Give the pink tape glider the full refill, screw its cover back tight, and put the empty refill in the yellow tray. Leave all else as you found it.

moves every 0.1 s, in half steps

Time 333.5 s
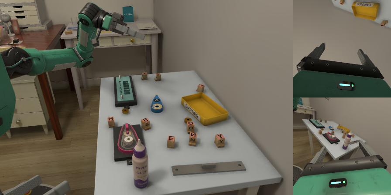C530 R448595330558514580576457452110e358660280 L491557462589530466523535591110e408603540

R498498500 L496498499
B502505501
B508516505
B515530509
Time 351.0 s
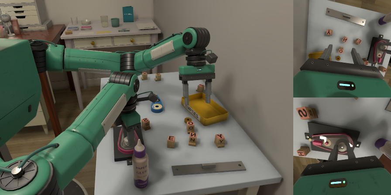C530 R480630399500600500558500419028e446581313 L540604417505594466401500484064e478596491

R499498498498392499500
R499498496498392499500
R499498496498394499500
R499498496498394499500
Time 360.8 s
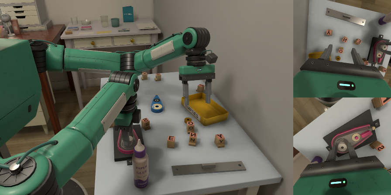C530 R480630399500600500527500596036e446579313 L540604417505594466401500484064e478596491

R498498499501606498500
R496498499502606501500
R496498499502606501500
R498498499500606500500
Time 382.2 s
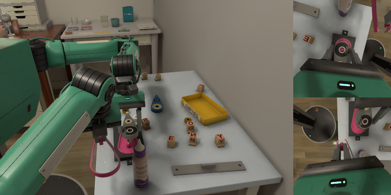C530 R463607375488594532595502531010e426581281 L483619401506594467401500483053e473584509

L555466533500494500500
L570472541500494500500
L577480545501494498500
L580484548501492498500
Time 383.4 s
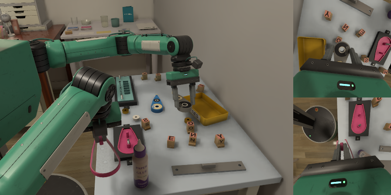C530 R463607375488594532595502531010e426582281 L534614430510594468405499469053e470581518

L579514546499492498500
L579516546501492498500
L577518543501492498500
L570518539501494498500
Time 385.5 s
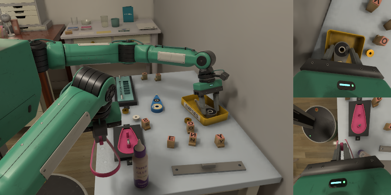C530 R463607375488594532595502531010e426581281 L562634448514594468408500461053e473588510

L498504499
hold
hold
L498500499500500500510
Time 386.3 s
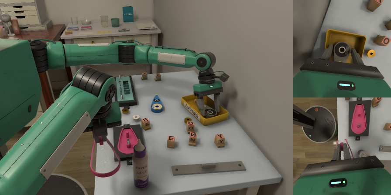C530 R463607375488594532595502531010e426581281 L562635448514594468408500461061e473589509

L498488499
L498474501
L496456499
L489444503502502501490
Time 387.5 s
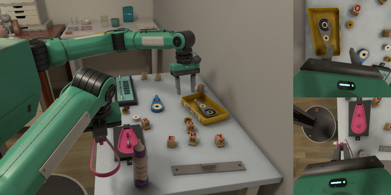C530 R463607375488594532595502531010e425581281 L535618462508598484402504480051e463580529

L414504541515518504500
L415510539515518506500
L415514539515518506500e464496542
L419518538513518506500
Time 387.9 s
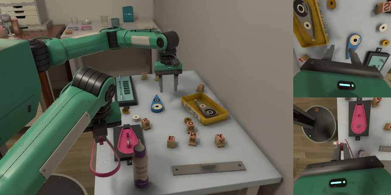C530 R463607375488594532595502531010e426582281 L517621470503600494400503493051e454579540

L426518536513516506500
L443516526511512505500
L465512515
L482506506503504503500
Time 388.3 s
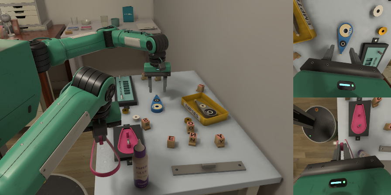C530 R463607375488594532595502531010e426582281 L507624475501600499400501500051e448580546

L493500502
L496498499500500500500
hold
hold
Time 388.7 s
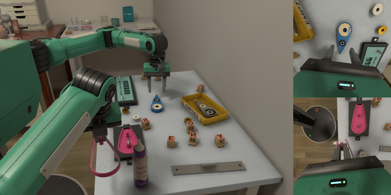C530 R463607375488594532595502531010e426582281 L507624476500600500400500501051e447580546

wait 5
L499498498
hold
hold
hold
L498502499
L498508501
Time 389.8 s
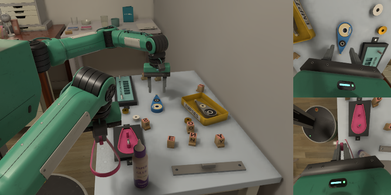C530 R463607375488594532595502531010e426582281 L507624475500600500400500501051e448580546

L497522505
L496532507502500501500
L498536508
L499536504
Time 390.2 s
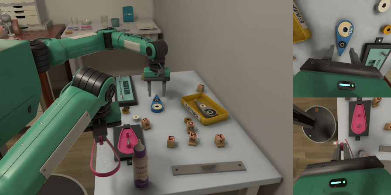C530 R463607375488594532595502531010e426582281 L507631477500600500400500501051e447582547

L498530501
L498522499
L498512499
L498504499
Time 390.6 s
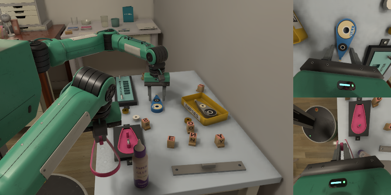C530 R463607375488594532595502531010e426582281 L507636477500600500400500501051e446584547

L498500499
L498498499500500500480
hold
hold
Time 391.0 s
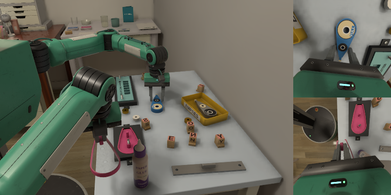C530 R463607375488594532595502531010e426582281 L507637477500600500400500501036e446584547

hold
hold
L499498498501500498494
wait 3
L496496499
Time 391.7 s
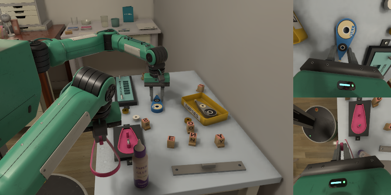C530 R463607375488594532595502531010e426582281 L507637477500600500400500501035e446584547

L496492499
L498482499e505490495
L498472499
L498458499
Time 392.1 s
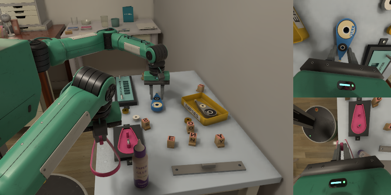C530 R463607375488594532595502531010e426581281 L507633477500600501400500501035e446582547

L497450497
L495444486500498500500
L491444473
L483454448500496500500
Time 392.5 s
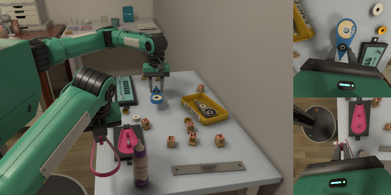C530 R463607375488594531595502531010e426581281 L506623475500600501400500500035e448580546

L476464425500494500500
L474474412499494502500e548488453
L473480408499494502500
L471486405500492500500
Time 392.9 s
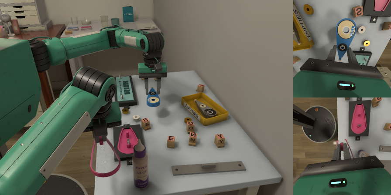C530 R463607375488594532595502531010e426581281 L501617457500600501400500495035e457577537

L471492405500492500500
L471498405500494500500
L471502407500494500500e547500434
L471508407500492500500e543500431
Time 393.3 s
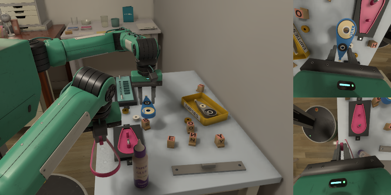C530 R463607375488594532595502531010e426581281 L495617437500600501401500490035e467577523

L473512408498492499500e539502430
L475518415498494499500e535504433
L478518428500494500500e527508437
L484512450
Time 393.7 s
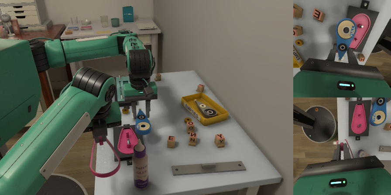C530 R463607375488594532595502531010e426581281 L491620419500600501401500485035e474578509

L489508472
hold
hold
hold
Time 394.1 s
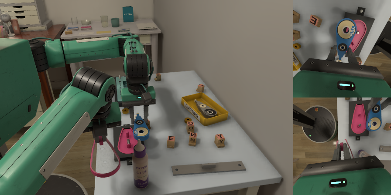C530 R463607375488594532595502531010e426581281 L489622416500600501401500484035e475579505

hold
hold
hold
L499498502
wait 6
L492498500
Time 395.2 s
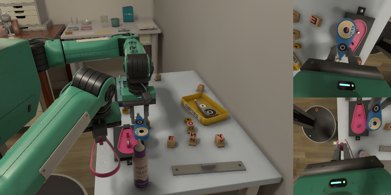C530 R463607375488594532595502531010e426581281 L490622416500600501401500484035e475579506

L484500500498498499500
L467502499
L455506498
L453510498
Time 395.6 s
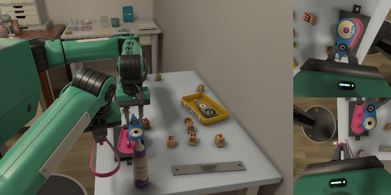C530 R463607375488594532595502531010e426581281 L484623416500600500401500483035e475579506

L461516498
L475520500
L487522501
L494522500
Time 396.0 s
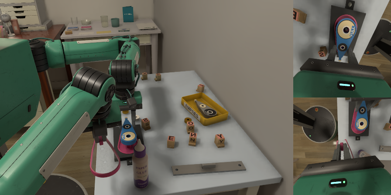C530 R463607375488594532595502531010e426581281 L478627415500600500401500483035e475582507

L498522499
L500520500
L498518499
L498516499
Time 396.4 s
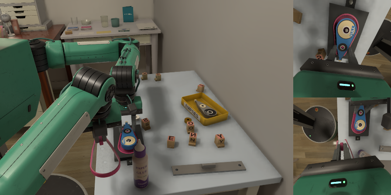C530 R463607375488594532595502531010e426581281 L478632415500600500401500483035e474585507

L498514499
L498510499
L498504501
L498500501
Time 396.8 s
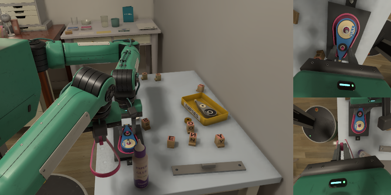C530 R463607375488594532595502531010e426581281 L478634415500600500401500483035e474586507

hold
hold
L498500499500498500513
hold
hold
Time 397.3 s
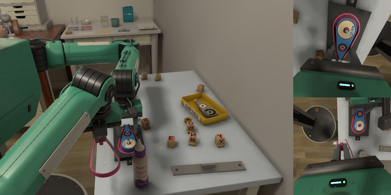C530 R463607375488594532595502531010e426581281 L478634415500600500402500483048e474586507

hold
L499494502
L499490502
R499498504 L502478501
R501498511 L508460502499500498500e501474502
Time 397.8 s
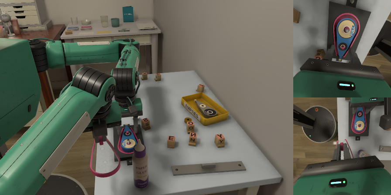C530 R463607375488594532595502531010e426581281 L478632415500600500402500483048e474585507

R506498524501502498500 L525448507499500496500
R511500544501506498500 L546446514498500493500
R516504562500508500500 L567448520496500491500
R520510574500510500500 L578452525497500489500
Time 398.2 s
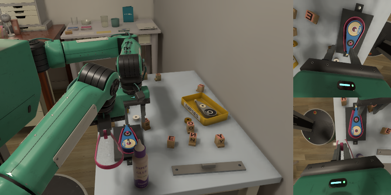C530 R466607384490594532596501528010e431581287 L488622418504600498402504482048e474579510

R522516580500510500500 L584460527497500487500
R522524580501512498500 L586462525497500487500
R521528576501510498500 L585466523497500487500
R517530567501508498500 L585470523497500487500e496484507
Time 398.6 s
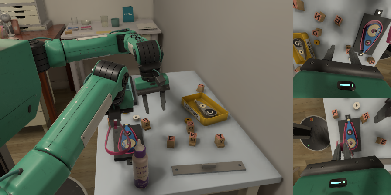C530 R471612401492594533598501520010e440583300 L507614423513599496402512482048e472576512

R513526551500508500500e519506536 L586476525495500486500
R506514531 L588478526496500484500
R503504513501502498500 L590482526496500484500
L595488525496500484500
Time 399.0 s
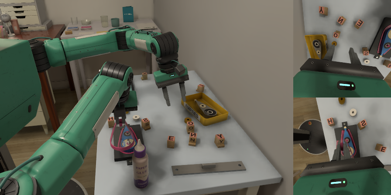C530 R473617409493594533599501516010e443583306 L526609429523597493404521482048e472573513

L595492525498500485500
L587496523497500487500
L568500518497500489500
L541500511498500491500
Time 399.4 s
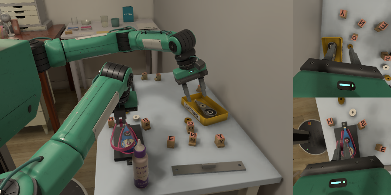C530 R473617409494594533599501516010e443583306 L545609435531595491406529482048e473574512

L518500503
hold
hold
hold
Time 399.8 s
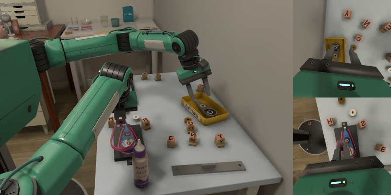C530 R473617409494594533599501516010e443583306 L548609435533594491407531482048e473574511

hold
hold
hold
L497496497
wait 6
R499500504
R503502513
